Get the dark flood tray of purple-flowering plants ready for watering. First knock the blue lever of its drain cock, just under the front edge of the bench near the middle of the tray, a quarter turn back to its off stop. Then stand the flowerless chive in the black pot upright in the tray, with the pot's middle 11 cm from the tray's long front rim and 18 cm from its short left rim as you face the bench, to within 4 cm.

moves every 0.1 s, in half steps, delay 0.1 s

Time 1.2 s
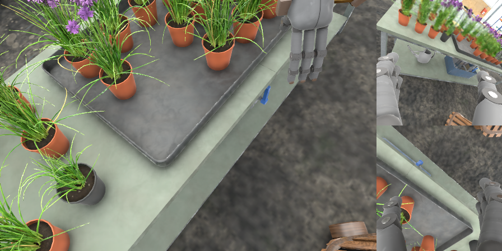C562 R547612351500600500508500400126t500425645i523574647m500574647r477574647e621517375 L496592129451534581568456559126t500576645i523426647m500426647r477426647e603564117

hold
R500504497501508501500
R500510494505520507500
R501516490506534511500
R502520489508546512500
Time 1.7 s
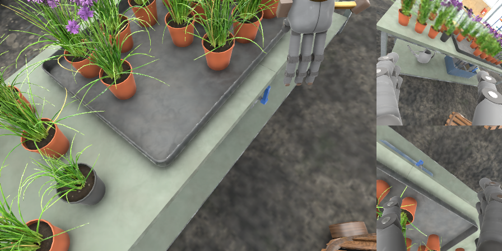C562 R546614350496600503493503400126t500425645i523574647m500574647r477574647e622520374 L496592129451534581568456559126t500576645i523426647m500426647r477426647e603564117

R505524486508554518500
R505524486508560521500
R508522486507562522500
R509522487505560524500
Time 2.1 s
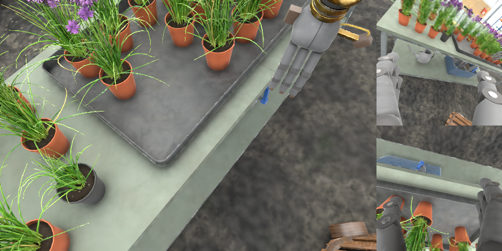C562 R547619347484598514450504414126t500425645i523574647m500574647r477574647e629530371 L496592129451534581568456559126t500576645i523426647m500426647r477426647e603564117

R511520488502560527500
R511518488501560528500
R512516490500558530500
R517516491498558531500
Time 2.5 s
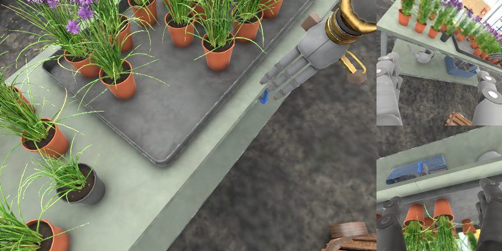C562 R549624345473593524417490445126t500425645i523574647m500574647r477574647e638540366 L496592129451534581568456559126t500576645i523426647m500426647r477426647e603564117

R518514492497558533500
R517512494496556531500
R517510494494556533500
R518510492494556536500
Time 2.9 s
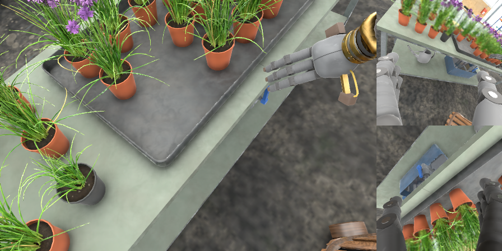C562 R553626344463586536407466486126t500425645i523574647m500574647r477574647e649550357 L496592129451534581568456559126t500576645i523426647m500426647r477426647e603564117

R520508494493554537500
R520506494492552539500
R520506494490552540500
R521506495490552540500
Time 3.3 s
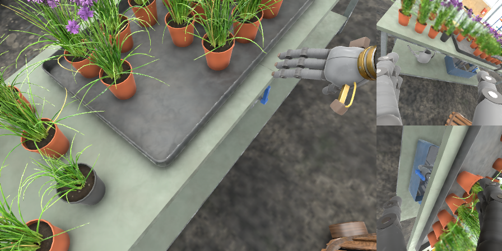C562 R557628342456577547423441525126t500425645i523574647m500574647r477574647e660559345 L496592129451534581568456559126t500576645i523426647m500426647r477426647e603564117

R520506494491546536500
R517504494493540531500
R513502495494532527500
R508502497495522520500
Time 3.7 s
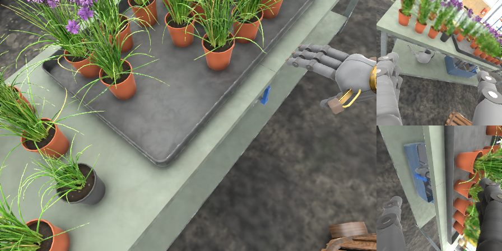C562 R561629341454569557452427549126t500425645i523574647m500574647r477574647e667566332 L496592129451534581568456559126t500576645i523426647m500426647r477426647e603564117

R506502500498512511500
hold
R500500500500502500500
hold
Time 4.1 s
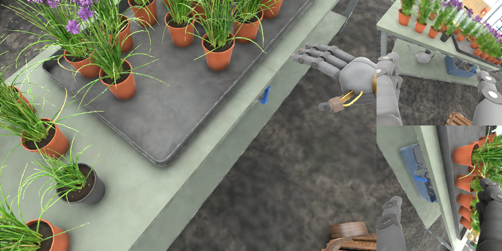C562 R561629341454567558459426553126t500425645i523574647m500574647r477574647e668567330 L496592129451534581568456559126t500576645i523426647m500426647r477426647e603564117

hold
R501502501
R501508501e501508501 L501508501e500510500
R500518500e501518501 L501518501e500520500
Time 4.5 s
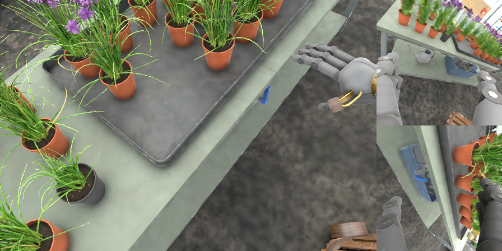C562 R561630341455567559459426553126t500425645i523574647m500574647r477574647e668567330 L496593129451534581568456559126t500576645i523426647m500426647r477426647e603564117

R500526500e501528501 L500526500e501528499
R500532500e501534501 L499534499e500536500
R500540500e501540499 L500542500e500540500
R500548500e501544493 L500548500e499540501
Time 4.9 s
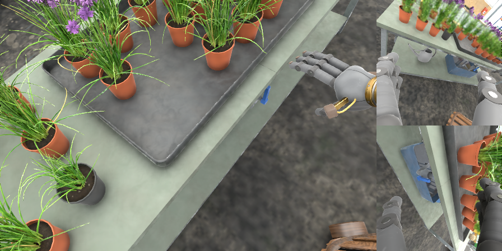C562 R561638341455567559459426553126t500425645i523574647m500574647r477574647e668575329 L496601129451534581568456559126t500576645i523426647m500426647r477426647e603572117

R500548500e501544493 L500546500e499540501
R500544500e501542496 L500542500e499540501
R501540499e501540499 L500540500e500540500
R501538499e501540501 L501538501e500540500
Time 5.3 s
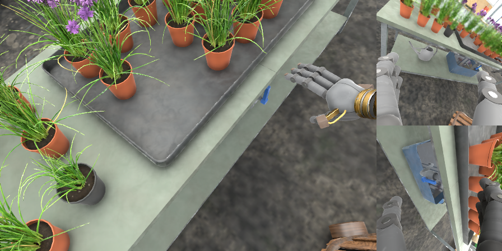C562 R561648341455567559459426553126t500425645i523574647m500574647r477574647e668585328 L496611129451534581568456559126t500576645i523426647m500426647r477426647e602581117

R500536500e500538503 L501536501e501540499
R500538500e500538500 L500538500e500540500
R500538500e501538501 L500538500e500540500
R500540500e500540500 L500538500e500540500
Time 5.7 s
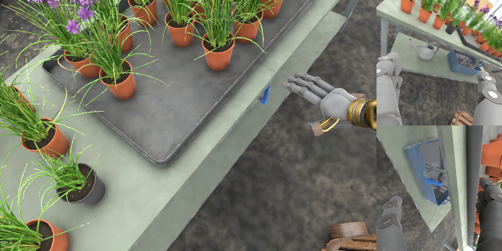C562 R561657341455567559459426553126t500425645i523574647m500574647r477574647e668594329 L496620129451534581568456559126t500576645i523426647m500426647r477426647e603590117

R500538500e501538501 L501538499e501540499
R500540500e500540500 L500540500e500540500
R500538500e501540501 L500538500e500540500
R500538500e500540500 L500538500e500540500
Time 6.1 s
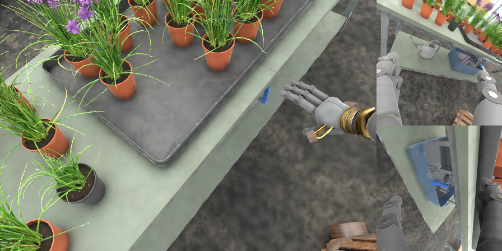C562 R561666341455567559459426553126t500425645i523574647m500574647r477574647e668603329 L496629129451534581568456559126t500576645i523426647m500426647r477426647e603599117

R501538501e501538501 L500538500e501540499
R500540500e501538501 L501538501e500540500
R500540500e501540499 L501538501e500540500
R500538500e501540499 L500540500e500540500
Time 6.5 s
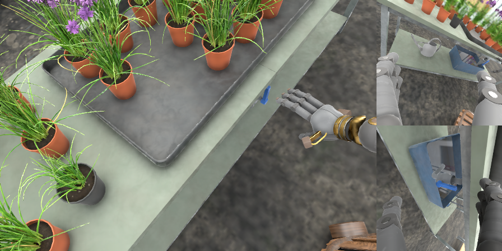C562 R561675341455567559459426553126t500425645i523574647m500574647r477574647e668612329 L497638129451534581568456559126t500576645i523426647m500426647r477426647e603608117

R500536500e501538501 L500538500e500540500
R500538500e501538501 L500538500e500540500
R500540500e500540500 L501538499e500540500
R501540499e501540499 L500538500e500540500
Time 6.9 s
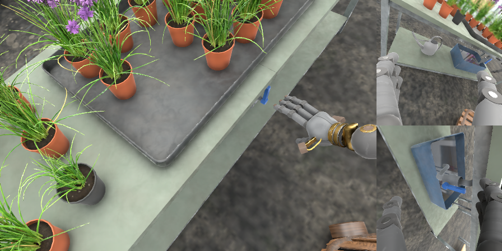C562 R561684341455567559459426553126t500425645i523574647m500574647r477574647e668620329 L497647129451534581568456559126t500576645i523426647m500426647r477426647e603617117

R501538499e501538501 L500538500e500540500
R500536500e500538503 L500538500e500540500
R500532500e500536506 L500532500e503540497
R500524500e500530508 L500524500e503534497
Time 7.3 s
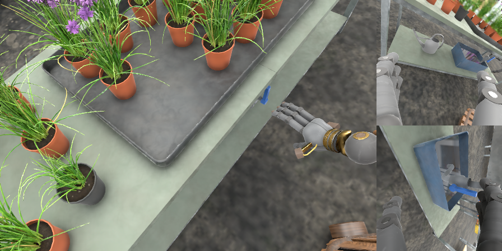C562 R561692341455567559459426553126t500425645i523574647m500574647r477574647e668629329 L496655129451534581568456559126t500576645i523426647m500426647r477426647e603626117

R501514501e500518506 L500514500e503522497
R501506501 L501506499
hold
hold
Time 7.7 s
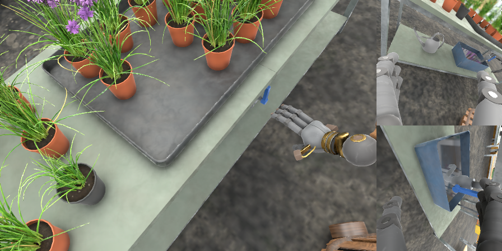C562 R562694341455567559459426553126t500425645i523574647m500574647r477574647e668631330 L496657129451534581568456559126t500576645i523426647m500426647r477426647e603628116

hold
R486508515
R471516531
R463520542
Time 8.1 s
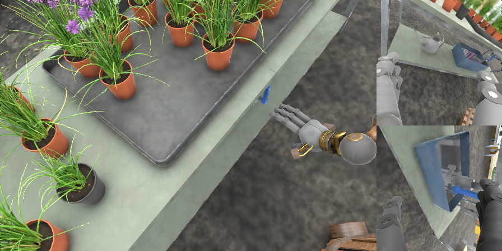C562 R558695344455567559459426553126t500425645i523574647m500574647r477574647e664632332 L497657129451534581568456559126t500576645i523426647m500426647r477426647e603628117

R458524548
R459524550
R464520548
R476514543499500501500
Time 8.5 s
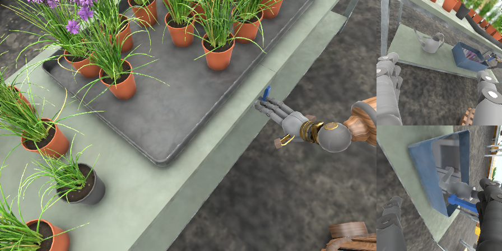C562 R549700355455567559459426553126t500425645i523574647m500574647r477574647e655632338 L496657129451534581568456559126t500576645i523426647m500426647r477426647e603628117

R492508539
R510504536496500504500
R523500535493500507500
R525498532488500510500
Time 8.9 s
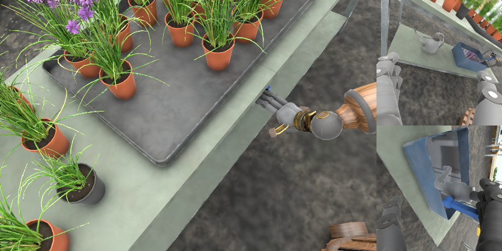C562 R550701363452567556461426555126t500425645i523574647m500574647r477573647e654625347 L496657129451534581568456559126t500576645i523426647m500426647r477426647e603628117

R531500534482502513500
R534508537478502518500
R534518537475502521500
R530526533474504519500r500501500
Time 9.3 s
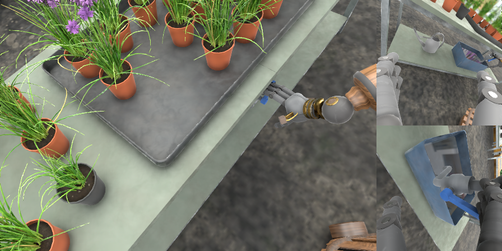C562 R555702370442568546469430564126t500425645i523574647m500574647r477575646e655610359 L496657129451534581568456559126t500576645i523426647m500426647r477426647e603628117

R527534527472504518500
R521536522475504518500r500497502
R516534515477504516500r500494503 L500498503
R513532509481504512500r500491504
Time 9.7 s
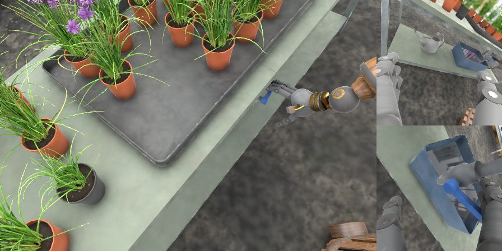C562 R558708373434566536478437575126t500425645i523574647m500574647r477582643e657608359 L497657129451534581568456559126t500576645i523426647m500426647r477426647e603628117

R510532507485504508500r500488505
R507532504r500486505
R506532503492502503500r500484506
R504530501r500481507
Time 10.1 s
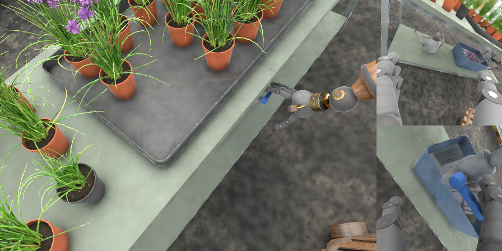C562 R559713374431565533480440578126t500424645i523574647m500574647r477584642e658613355 L497657129451534581568456559126t500576645i523426647m500426647r477426647e603628117

R503528500493504502500r500479508
R504522498r500477509
Rr500472511
Rr500469511
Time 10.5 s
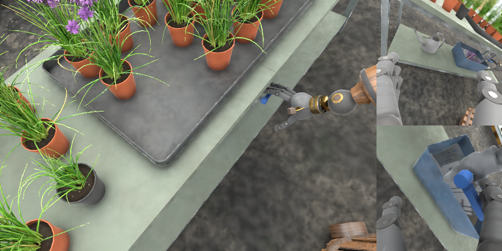C562 R559715374431564534481439577126t500424645i523574647m500576646r477586640e658616353 L497657129451534581568456559126t500576645i523426647m500426647r477426647e603628117

Rm500497501r500466512
R507512498r500464512
R514496491m500496502r500462513
R520480481r500459513
R524468454490504502500m500498501r500459511
